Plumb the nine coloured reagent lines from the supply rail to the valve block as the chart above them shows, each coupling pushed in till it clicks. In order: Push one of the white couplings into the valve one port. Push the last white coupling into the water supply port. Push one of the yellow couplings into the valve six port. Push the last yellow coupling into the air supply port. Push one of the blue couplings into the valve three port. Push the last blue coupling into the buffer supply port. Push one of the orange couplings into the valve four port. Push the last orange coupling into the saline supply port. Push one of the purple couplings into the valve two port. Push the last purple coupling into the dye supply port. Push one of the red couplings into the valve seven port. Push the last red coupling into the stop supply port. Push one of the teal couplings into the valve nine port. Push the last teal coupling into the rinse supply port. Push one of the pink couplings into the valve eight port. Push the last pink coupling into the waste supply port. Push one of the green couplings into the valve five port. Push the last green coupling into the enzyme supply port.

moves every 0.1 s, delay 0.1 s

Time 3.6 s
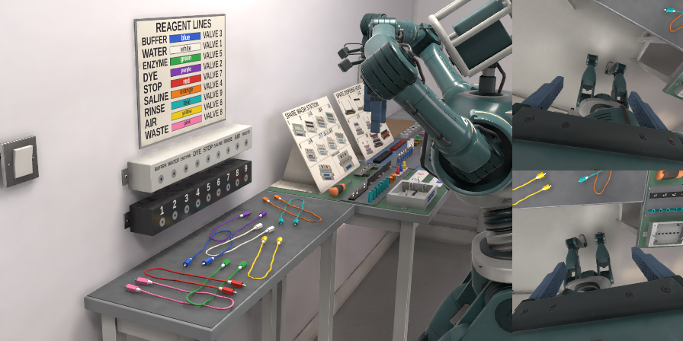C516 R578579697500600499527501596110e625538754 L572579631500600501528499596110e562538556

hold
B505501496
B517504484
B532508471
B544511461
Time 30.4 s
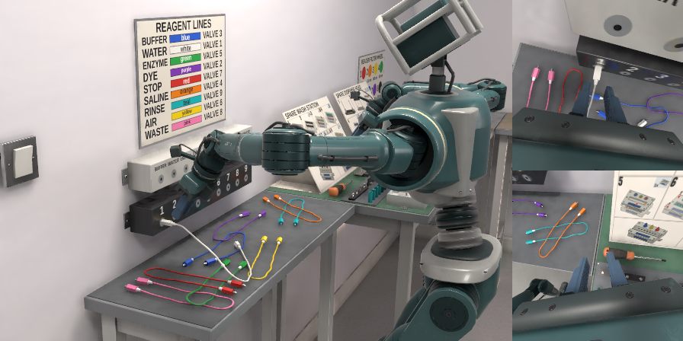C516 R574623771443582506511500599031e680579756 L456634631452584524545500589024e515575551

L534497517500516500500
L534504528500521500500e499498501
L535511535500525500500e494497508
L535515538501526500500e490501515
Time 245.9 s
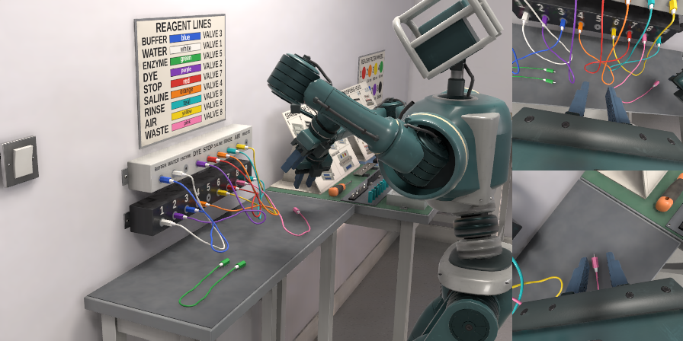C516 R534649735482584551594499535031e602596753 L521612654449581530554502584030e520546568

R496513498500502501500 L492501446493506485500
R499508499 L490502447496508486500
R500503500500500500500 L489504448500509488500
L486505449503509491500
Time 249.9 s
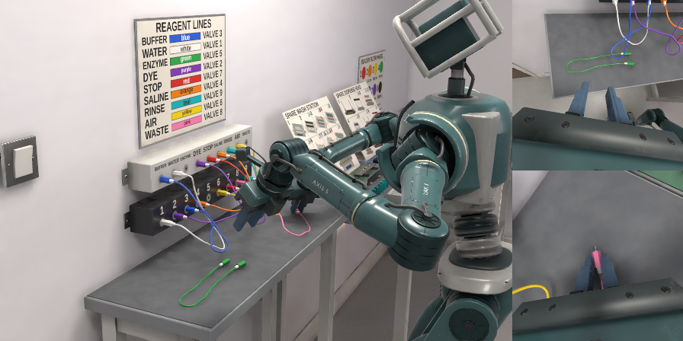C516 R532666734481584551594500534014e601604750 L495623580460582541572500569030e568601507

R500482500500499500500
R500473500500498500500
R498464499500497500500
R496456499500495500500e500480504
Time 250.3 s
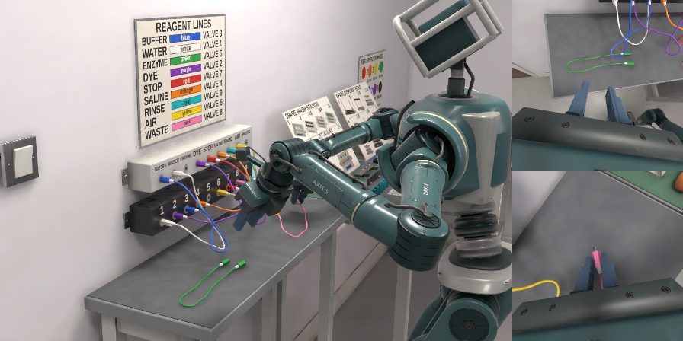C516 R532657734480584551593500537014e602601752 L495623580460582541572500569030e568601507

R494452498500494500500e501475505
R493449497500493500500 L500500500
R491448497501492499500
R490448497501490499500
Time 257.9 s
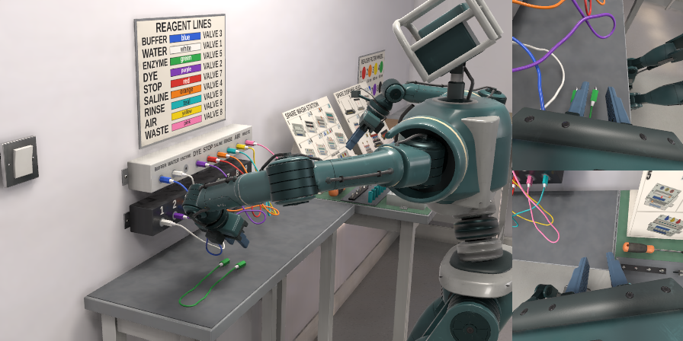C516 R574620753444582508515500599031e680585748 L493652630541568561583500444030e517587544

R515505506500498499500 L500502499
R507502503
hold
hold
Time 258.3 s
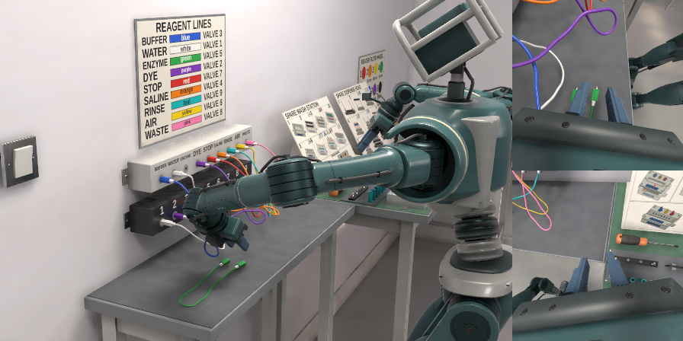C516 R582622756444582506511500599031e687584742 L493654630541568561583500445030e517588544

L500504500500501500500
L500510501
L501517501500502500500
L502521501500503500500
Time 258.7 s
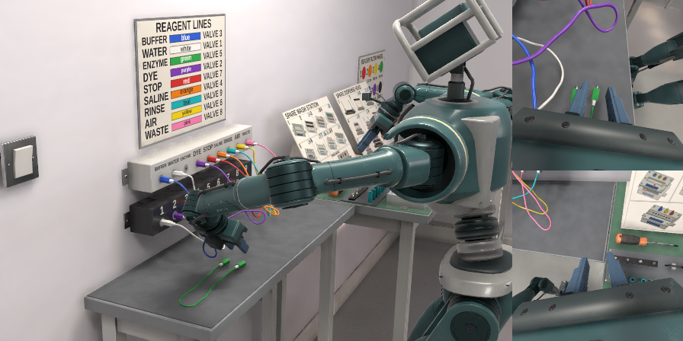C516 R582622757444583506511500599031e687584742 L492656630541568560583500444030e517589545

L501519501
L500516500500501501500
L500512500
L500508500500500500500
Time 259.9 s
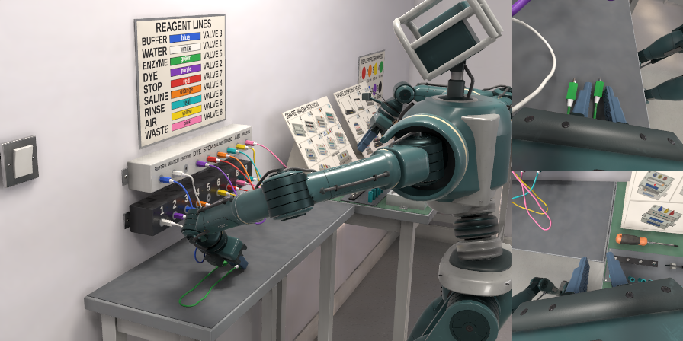C516 R582622756444583506511500599031e687583742 L493666630543568559581500441018e516595547

hold
hold
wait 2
L500496500
L501491500
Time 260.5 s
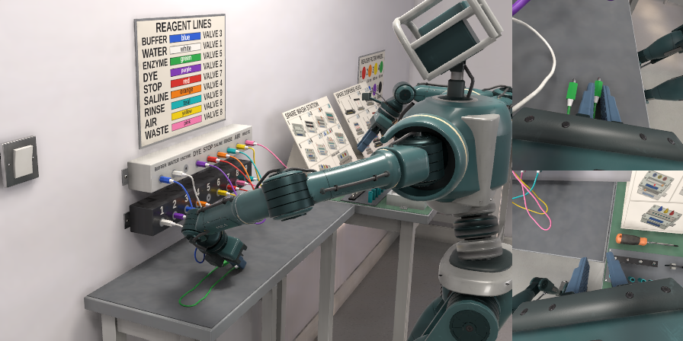C516 R582622757444583506511500599031e687583742 L493666630543568559581500441012e516595547

L502481499
L504471499
L506461498
L507454497e507480485
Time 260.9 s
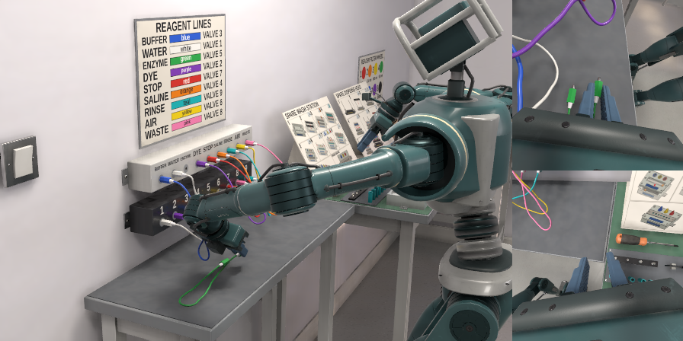C516 R582622757444583506511500599031e687583742 L494656629542569559581500441012e517592544

L505452495499498500500e509479485
Re500504500 L502455492498495500500e510482484
L496460487495491502500
L489466482491486504500
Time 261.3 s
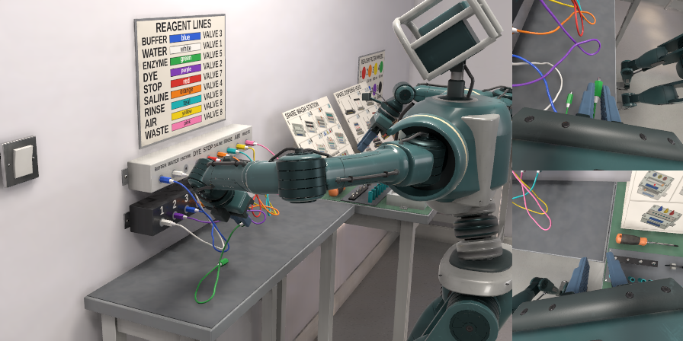C516 R582622757444582506511500599031e687584743 L495635626538571559584500446012e522583537

L483471478488482506500
L480474475487479506500
L480472475487478506500
L481469476489478506500
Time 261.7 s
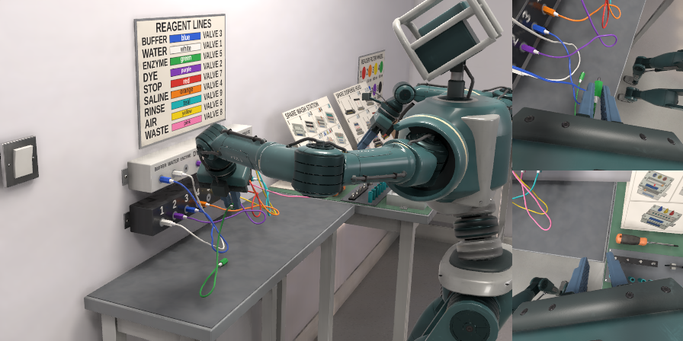C516 R582622757444583506511500599031e687584743 L488622616514584553596501473012e528578529

L484463478491478505500e510488492
L487457480494479504500e508486495
L490453482496480505500
L491451484497480506500
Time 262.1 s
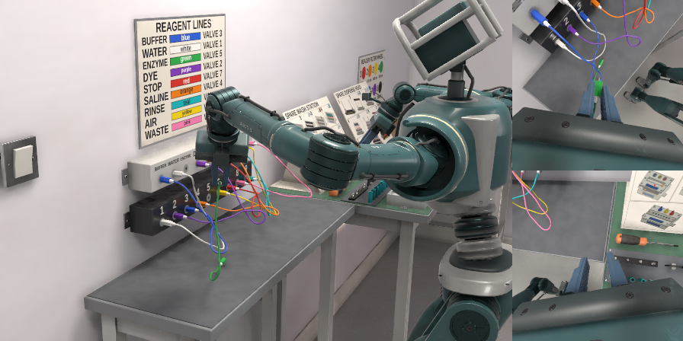C516 R582622757444583506511500599031e687584743 L481604606490590543600508506012e533573526

L493450487499480507500
L494449490500481508500
L496450493501483508500
L497453494502484508500e503483503
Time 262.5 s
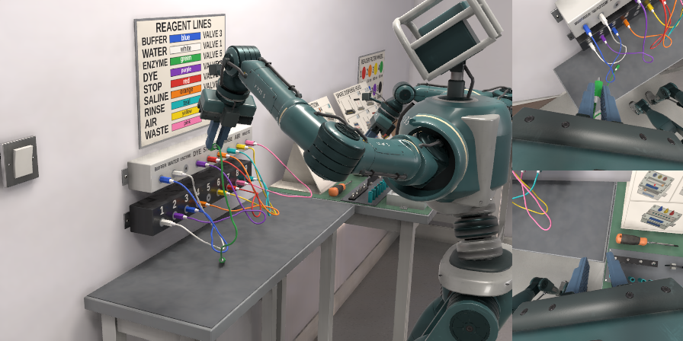C516 R582622756444583506511500599031e687584743 L478582600468588535592519535012e534568525

L497458495503484508500
L498461496504485508500
L498466497505485507500
L498468498506485507500
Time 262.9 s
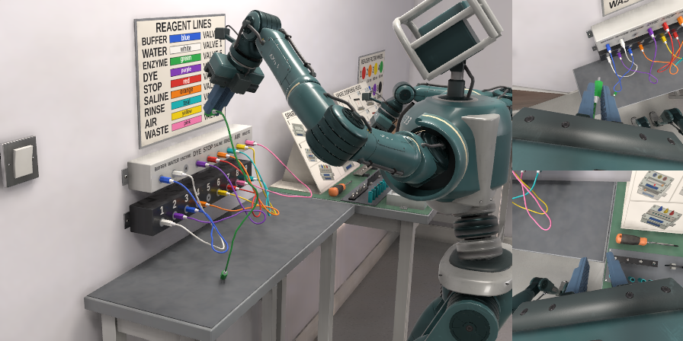C516 R582622757444583506511500599031e687584743 L477563598449581530577528557012e535562527

L499466499506486507500
L500461501507487506500e503482507
L500455505508488505500e503476512
L500450508508490504500e502473517
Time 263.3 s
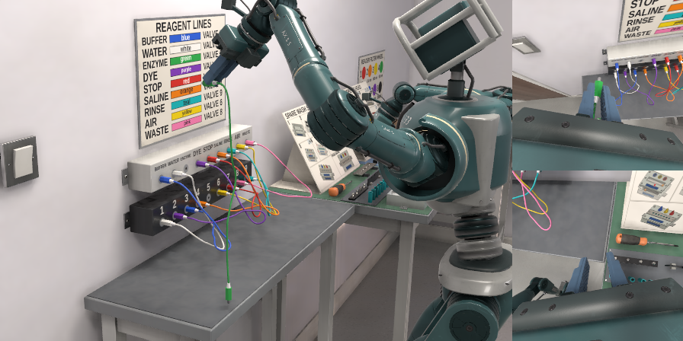C516 R582622756444583506511500599031e687584743 L476547598436572525560527575012e536556529

L500448511508491503500
L500447515508492503500
L500450520508493502500
L500455523508494501500
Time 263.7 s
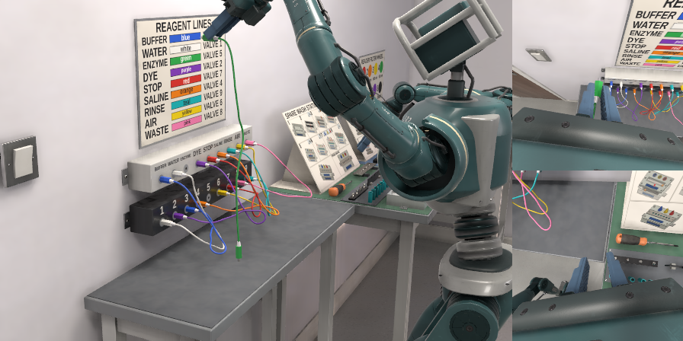C516 R582622756444583506511500599031e687584743 L477524604430566525549519585012e536543539

L500464526508496500500e505475531
L500474528508497499500e505479528
R500500500 L500486529506497499500
L500497529505498498500
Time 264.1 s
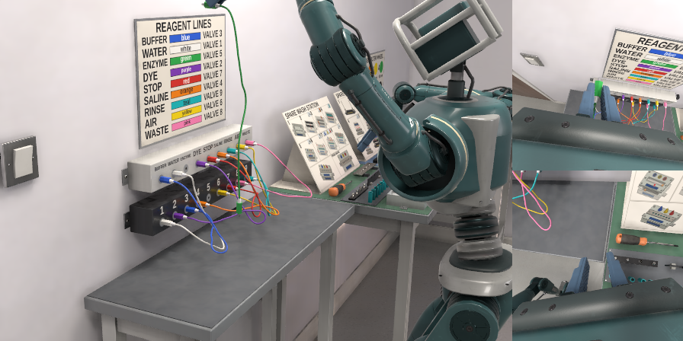C516 R582622757444583506511500599031e687584743 L477509616429564528543508590012e538531554

L500509529504500497500
L500520529503501497500
L499532528502501496500
L500541525501501496500
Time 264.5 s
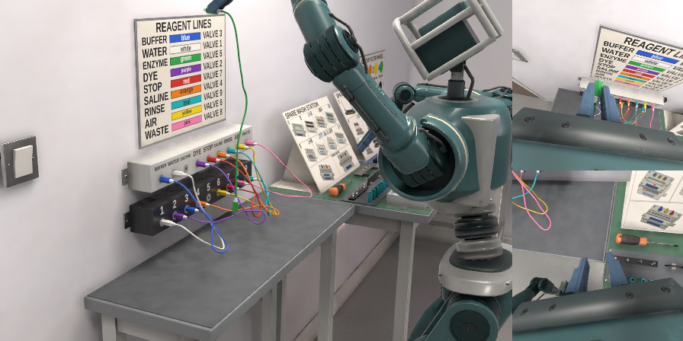C516 R582622757444583506511500599031e687584743 L477515630431566531543502590012e535530560

L501548521500501496500e489513493
L502551518500501496500e490514492
L504550514500501495500e490515492
L506548511499501495500e491514493
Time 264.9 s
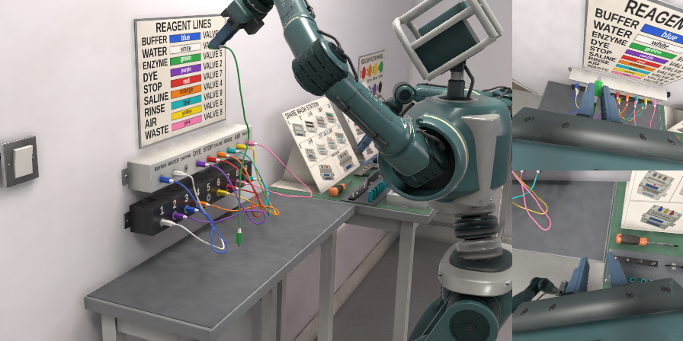C516 R582622757444583506511500599031e687584743 L477537639436569532544499590012e530536558

L509542508498501496500e494511494
L511537505498500496500e495509495
L513535505498500496500e496508496
L515535506498500497500e496507497
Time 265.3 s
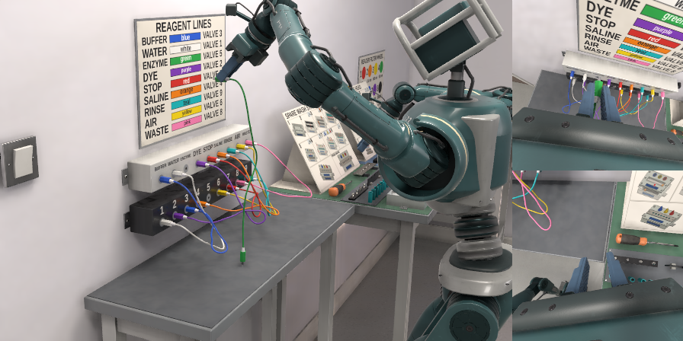C516 R582622757444583506511500599031e687584743 L481555642440574531544498590012e527542555

L517536508498500497500e496506499
L518539509499500497500e495506501
L520541510499500498500e494507502
L522542511499500498500e494506506
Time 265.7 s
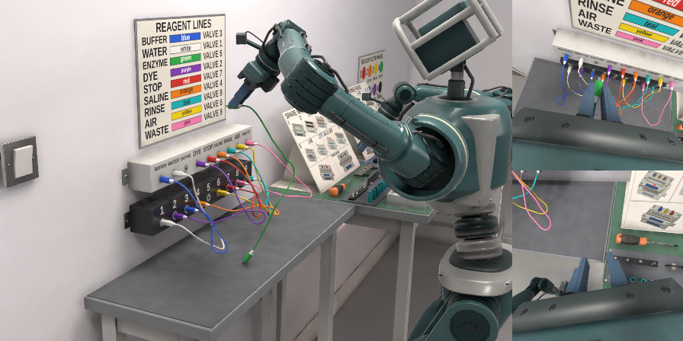C516 R582622757444583506511500599031e687584743 L489572645443577529544499590012e525545555

L523543514499500498500e494504511
L524544517e492503517
L521543520499500501500e490503523
L516542522500500502500e490504528
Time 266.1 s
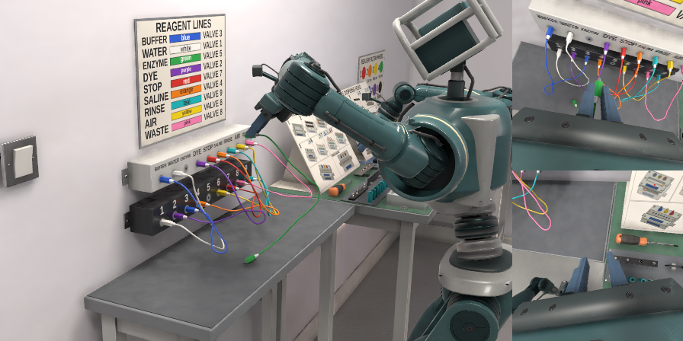C516 R582622757444583506511500599031e687584743 L499591652443578528543499590012e522547560

L509540523501500503500e490506530
L503538523502500504500e490509531
L494537522503500506500
L485536521503500507500
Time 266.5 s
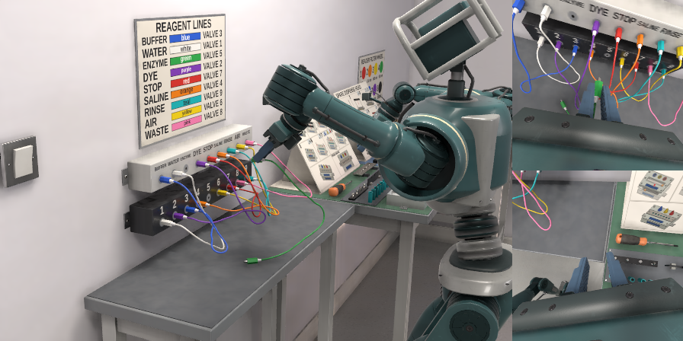C516 R582622757444583506511500599031e687584743 L502609662439574529543500590012e518549573

L479537517502501505500
L476538514e491522515
L475537512501500501500e493521515
L476534513
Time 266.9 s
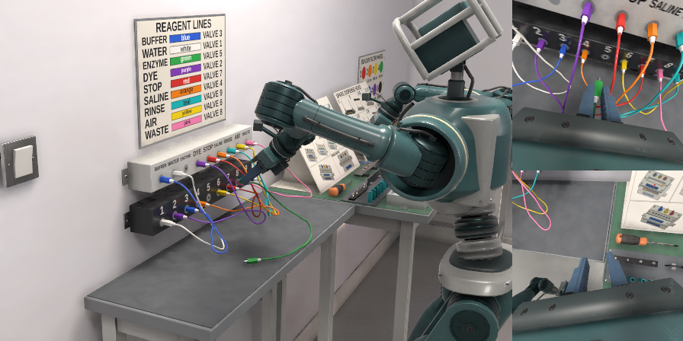C516 R582622756444583506511500599031e687584743 L493626670435569532544500590012e513559583

L478529515
L479524516
L482519516
L486513514
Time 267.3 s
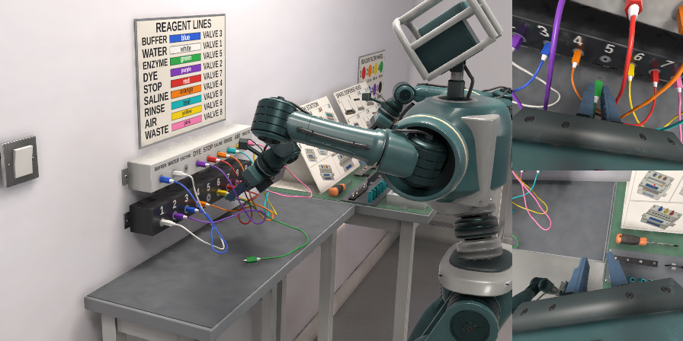C516 R582622757444583506511500599031e687584743 L484639677435569532544500590012e511568590

L491507510e501504512
L495503507
L497501503
hold
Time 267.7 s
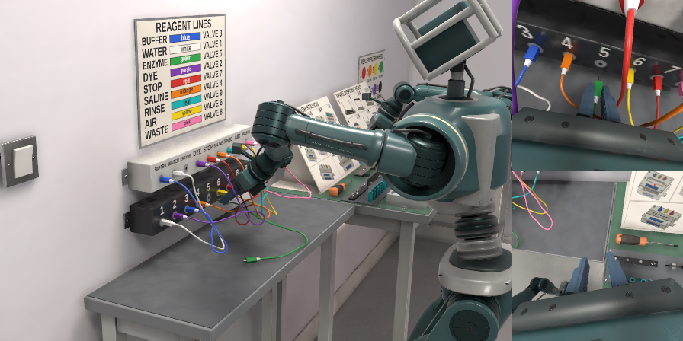C516 R582622757444583506511500599031e687584743 L480642681435569532544500590012e511571595

L500500500
hold
hold
hold
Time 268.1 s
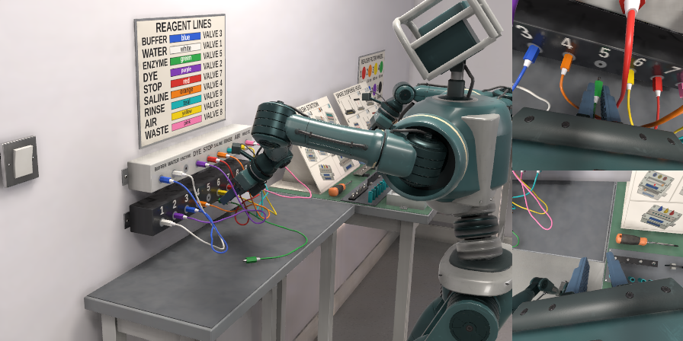C516 R582622757444583506511500599031e687584743 L480642681435569532544499590012e511571595

hold
hold
hold
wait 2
L497499502
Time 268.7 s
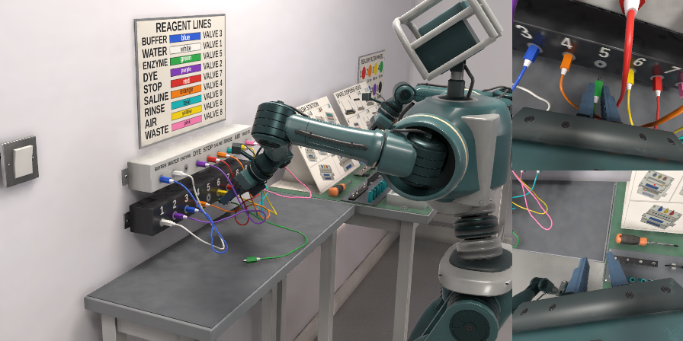C516 R582622757444583506511500599031e687584743 L480642681435569532544499590012e511571595

L492497503
L490497503
L489497503500499500500
L490499504
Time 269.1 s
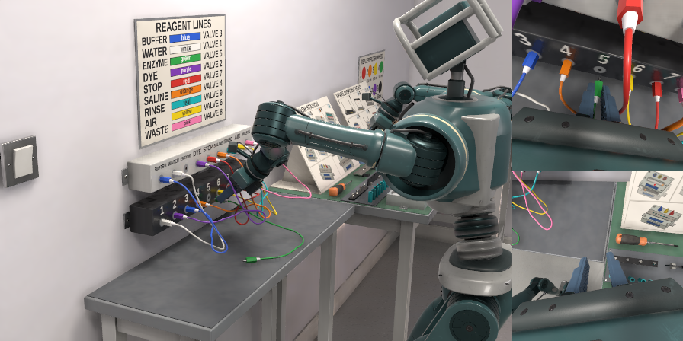C516 R582622757444583506511500599031e687584743 L478641682435569532544500590012e511571595

L491500504
L491500504
L490500505
L490499505
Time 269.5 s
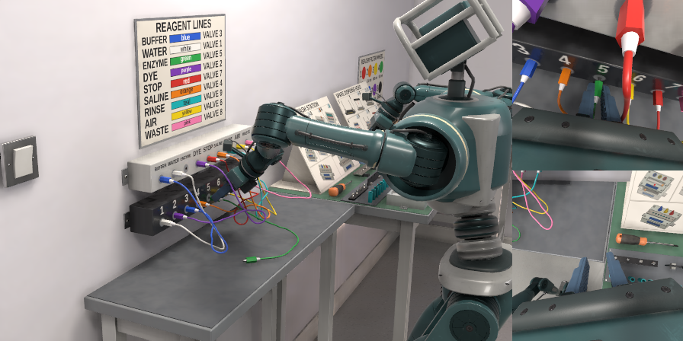C516 R582622756444582506511500599031e687584743 L474641684435569531543500590012e511572597

L490500505
L490500505
hold
hold
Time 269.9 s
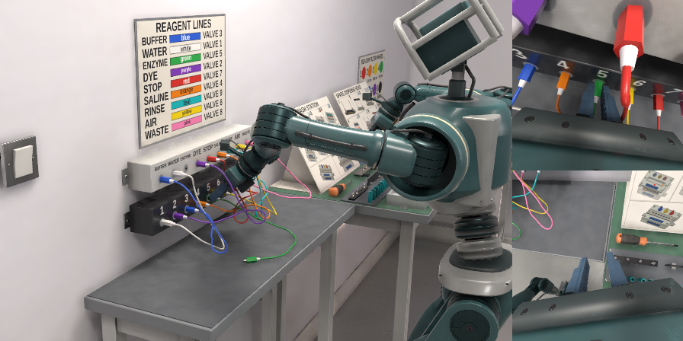C516 R582622756444582506511500599031e687584743 L473641684435570531543500590012e511573598

hold
L498500501
L501500500
L502500499
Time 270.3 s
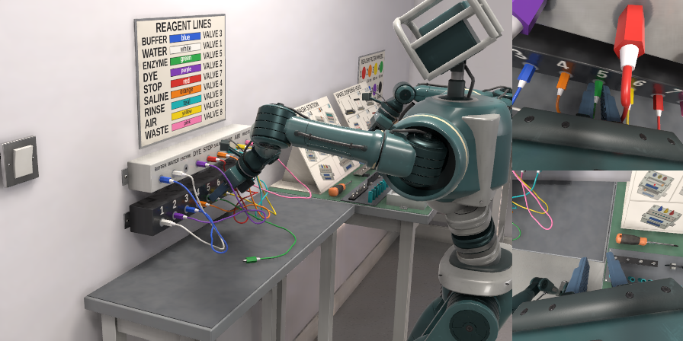C516 R582622757444583506511500599031e687584743 L473641684435569531543500590012e511573597

hold
hold
L502499500499500500523e501497501
Le501497501
hold
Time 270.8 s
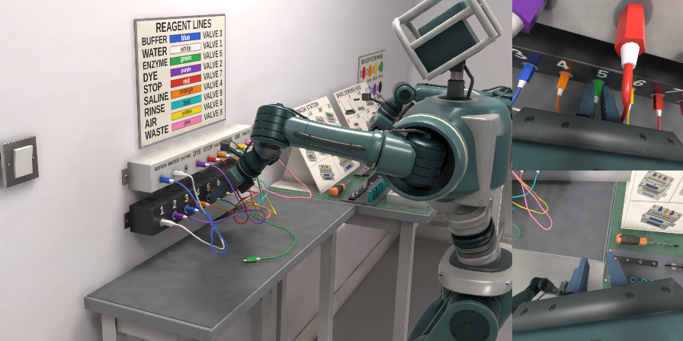C516 R582622757444583506511500599031e687584743 L473641684434569531543500590013e511573597

hold
hold
hold
L501499499
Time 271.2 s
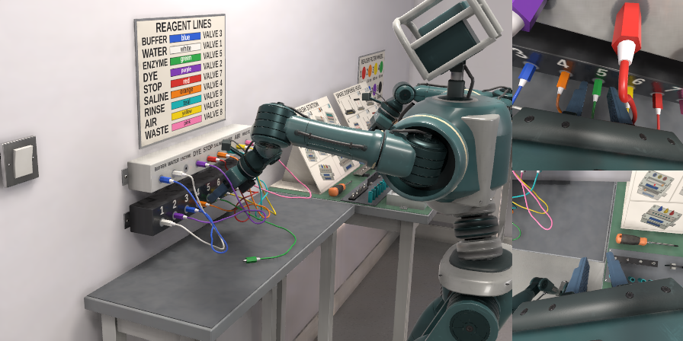C516 R582622757444583506511500599031e687584743 L473640684434569531543500590035e511572597

L503498498
L506494497
L510489495
L516484493e502485492
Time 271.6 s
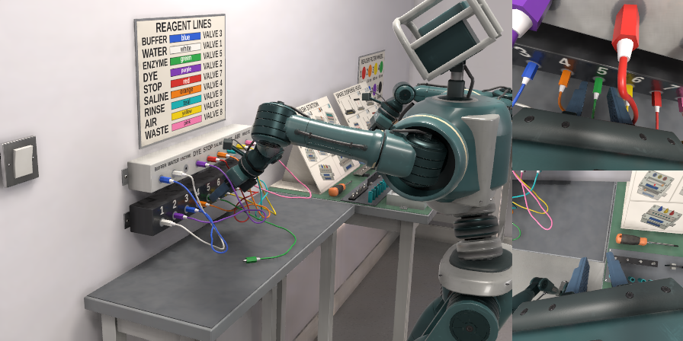C516 R582622757444583506511500599031e687584743 L475639683434569531543500590035e511571596

L521478491e503481490
L526475488500500499500e503480487
L531473486e504479486
L533475482500499499500e505480485
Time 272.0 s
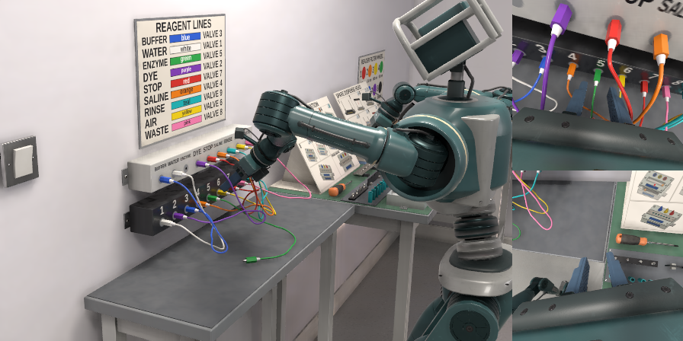C516 R582622757444583506511500599031e687584743 L484630679435569531543500590035e512564591

L533481477499498499500e505483484
L530489471499496497500e504487483
L525498464498493495500e502492481
L517507458497490493500e500499477
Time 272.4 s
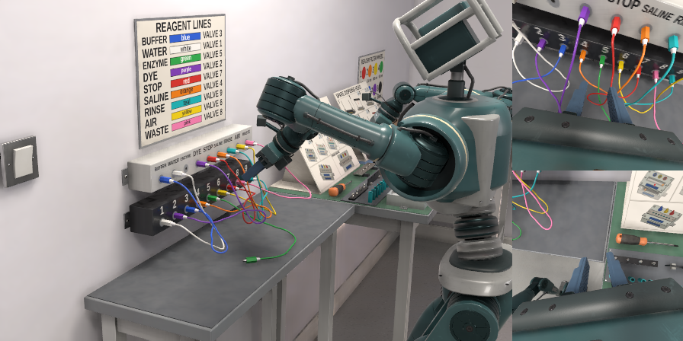C516 R582622757444583506511500599031e687584743 L498621669435570529540500591035e514556584

L510514453497488491500e500503472
L502519451497487490500e500507468
L495522451497486490500e500511466
L489525455497486490500e500514468
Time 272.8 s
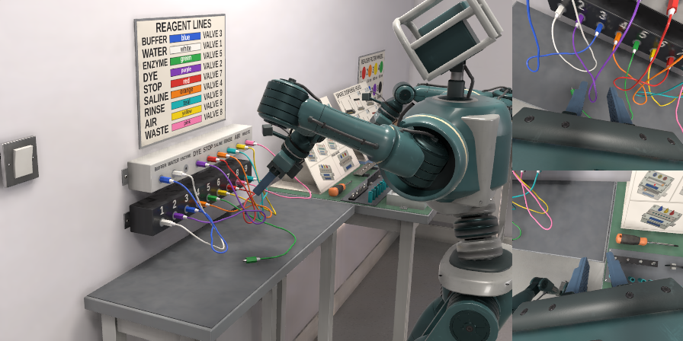C516 R582622757444583506511500599031e687584743 L503626649440579516524499597035e514557572

L485527461498487490500e501515472
L485530470499489492500
L488534480499492494500
L495534493499495496500
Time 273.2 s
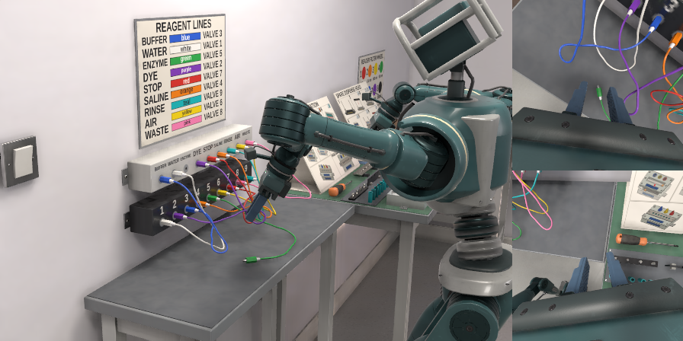C516 R582622757444582506511500599031e687584743 L497638631450587503505500600035e514564559

L502531506
L506524515500499500500
L508516518
L508509517e496501524
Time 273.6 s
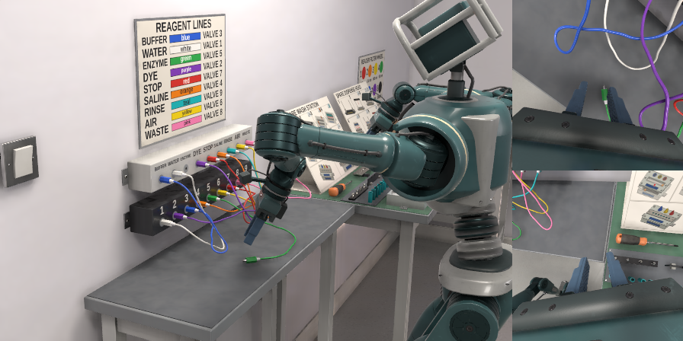C516 R582622757444583506511500599031e687584743 L497651632453589500500501600035e511571565

L507504513e498498518
L504500508e499500509
hold
hold
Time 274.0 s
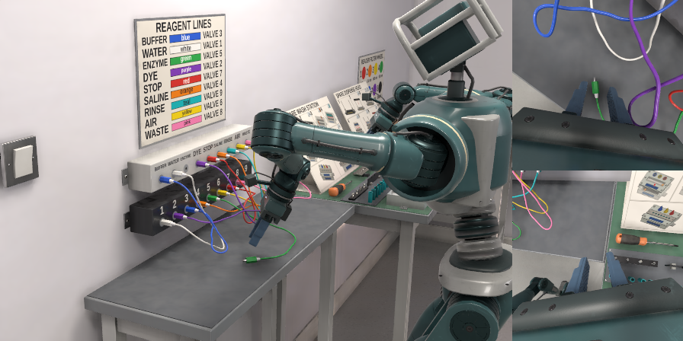C516 R582622757444583506511500599031e687584743 L500654638453588500500500600035e510571572

hold
hold
L500505500500499500500
L499511499
L498517499500498500500
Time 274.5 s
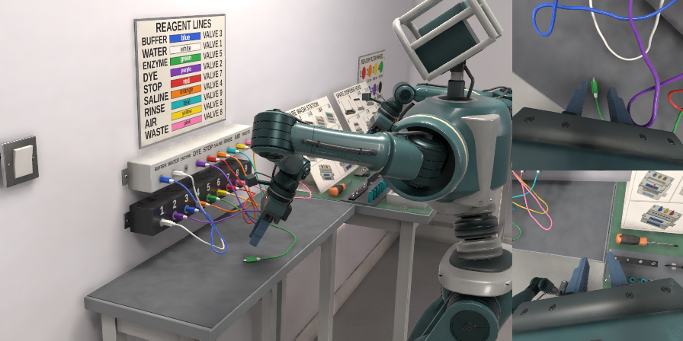C516 R582622757444583506511500599031e687584743 L500655638453588500500500600035e510572572

L498521499500497500500
L499521499
L500517500500499500500
L500512500
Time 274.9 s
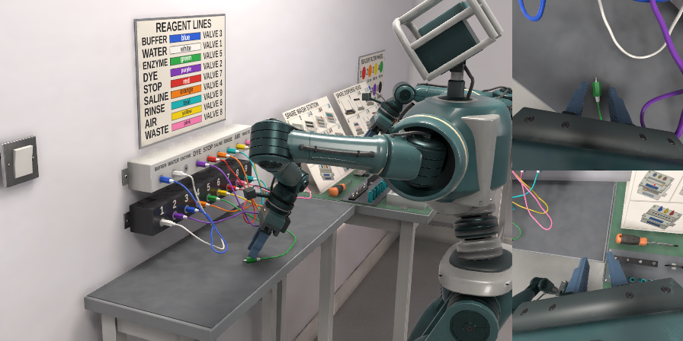C516 R582622757444583506511500599031e687584743 L499663638453588498497500600035e509577574

L500507500
L500503500
hold
hold
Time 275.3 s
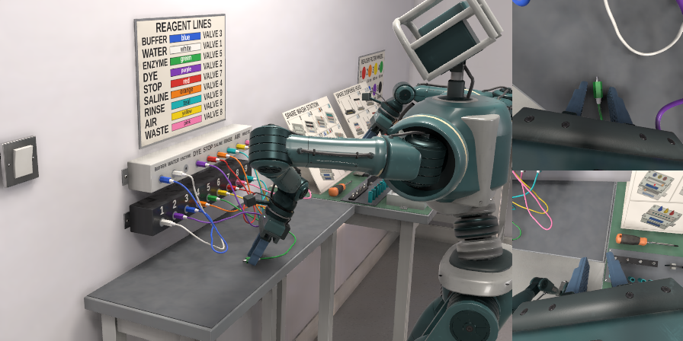C516 R582622757444583506511500599031e687584743 L499667638453588498496500600035e508580576

hold
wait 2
L500500500500500500465
hold
hold
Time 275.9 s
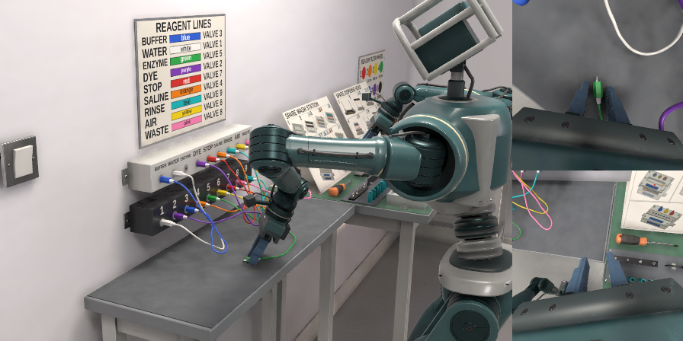C516 R582622757444583506511500599031e687584743 L499667638453588498496500600021e508580576

hold
hold
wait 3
L500497499
L501492499e501493500
